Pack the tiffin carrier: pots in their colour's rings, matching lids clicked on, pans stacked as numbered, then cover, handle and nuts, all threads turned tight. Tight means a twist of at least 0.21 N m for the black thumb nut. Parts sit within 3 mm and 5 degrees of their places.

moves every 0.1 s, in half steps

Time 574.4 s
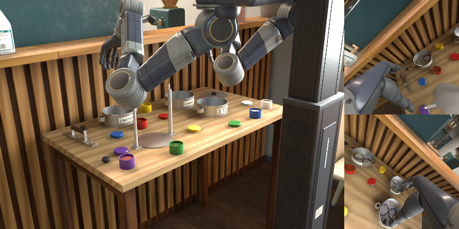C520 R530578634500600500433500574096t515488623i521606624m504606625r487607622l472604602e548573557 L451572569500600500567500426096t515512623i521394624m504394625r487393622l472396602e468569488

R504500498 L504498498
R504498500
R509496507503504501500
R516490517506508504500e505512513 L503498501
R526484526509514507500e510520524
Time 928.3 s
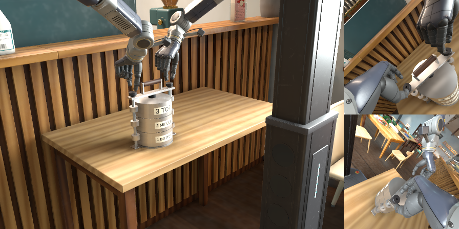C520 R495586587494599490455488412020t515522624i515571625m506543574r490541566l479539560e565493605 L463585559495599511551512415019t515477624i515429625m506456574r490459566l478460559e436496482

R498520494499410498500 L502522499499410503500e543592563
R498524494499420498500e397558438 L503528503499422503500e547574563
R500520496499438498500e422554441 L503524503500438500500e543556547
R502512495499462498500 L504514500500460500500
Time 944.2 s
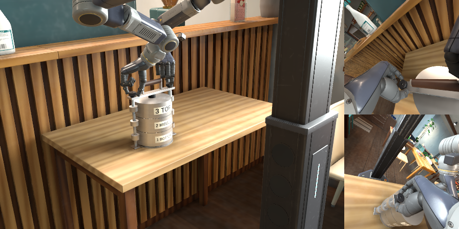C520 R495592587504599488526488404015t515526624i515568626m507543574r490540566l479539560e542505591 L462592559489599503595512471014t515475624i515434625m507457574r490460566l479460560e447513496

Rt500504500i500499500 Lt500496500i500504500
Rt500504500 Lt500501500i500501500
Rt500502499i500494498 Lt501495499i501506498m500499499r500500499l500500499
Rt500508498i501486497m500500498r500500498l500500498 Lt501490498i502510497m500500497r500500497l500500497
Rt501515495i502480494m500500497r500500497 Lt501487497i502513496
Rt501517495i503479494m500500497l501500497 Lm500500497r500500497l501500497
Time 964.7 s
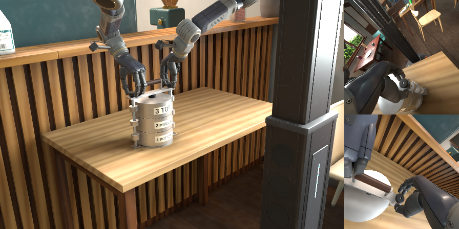C520 R496592587500600500449500586032t515523624i524569625m507570625r490541564l478539557e571511603 L462592559500600499418501557032t515477624i524429625m506430625r490460563l479461559e456503513

R502498499500458500500e521468513 L500498496500452500500r500500502
R502500499500450500500i500501500r500499501l501500502 L503498497500442500500
R501498497500448500500r500499501 L501500497501438502500r500500501
R501498497500454500500e513462510 L501500497500446500500r500499501
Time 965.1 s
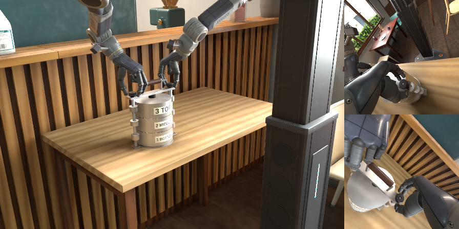C520 R496592586500600500421500561032t515523624i524570625m507570625r490540566l479539559e577503605 L462592559500600500401500517032t515477624i524429625m506430625r490460565l479461559e447501503

R502498499500466500500 L502500499500458500500r500499501
R502500499500480500500 L502500499500474500500r500499501
R502500499500492500500
L502500499500498500500
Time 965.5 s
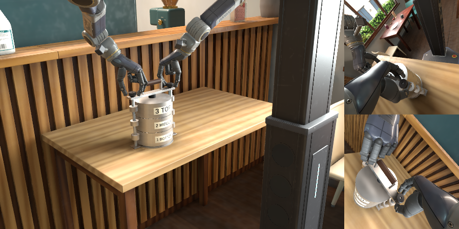C520 R496592586501600501412500547032t515523624i524570625m507570625r490540566l479539559e578499607 L462592559501600500400501496032t515477624i524429625m506430625r490460566l479461559e443500497

hold
L503500497
Rt500509500i500493500m500491500 Lt500491500i499509500m500507501
Rt500512500i500489500m500489500 Lt500496499i499503499m500501500
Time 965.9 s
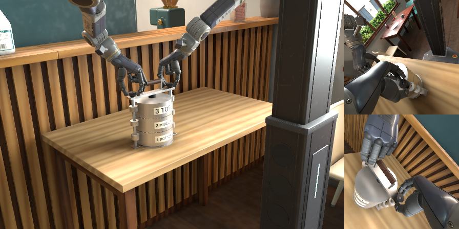C520 R496592587500600500412500547025t515527625i524567625m507566626r490540566l479539559e578499607 L462592559501600500400501495024t515473625i524434626m506433626r490459566l479461559e443500497

Rt500505500i500494501m500498500 Lt501486497i499507498m500506498r500500498l500500499
Rt501509497i499499499m499499498r500500499l500500499 Lt502476491i499511496m500510495r500500497l501500497
Rt503522492i498494497m499492495r500500497l500500498 Lt504467487i498515495m499515494
Rt503524491i498492496m499490495l500500497 Lt504469487m499513495r500500497l501499497
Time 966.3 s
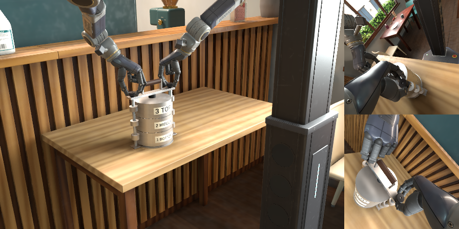C520 R496592586501600500412500547021t515529624i523565625m506564625r490540565l479539558e578499607 L462592559501600500400501495019t515470624i524436624m506436624r490460564l479461557e443501497

Rt503525491i499490497m500490496r500500497 Li498515495r500500497l501500497
Rt504527489i499488496m500488495r500500497l501501497
R500496500501502502500t504529487i498487495m500487494r500500497 L504498498500504500500r500500497l500500498
R500496500501508502500r500500497l501501498 L504498498500512500500l500500498
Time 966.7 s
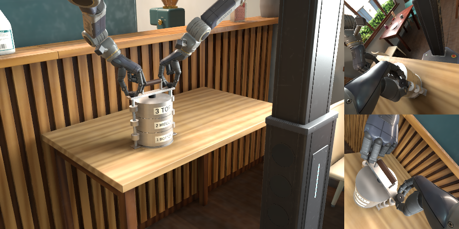C520 R496592586500600500412500548019t514530624i524565625m506564624r490540560l479540555e578499606 L462592559500600500400500498018t515470624i524436624m505436624r490460560l479461554e444501498

R500498500500514500500t504529488r500500497l500500498 L506498498500522500500
R500496500500520500500l500500498 L506500498500532500500i497515495r500499497l500499498
R500496500500526500500 L505500496500540500500
R500496500500528500500r499501498l500501498e485516495 L505498496500542500500
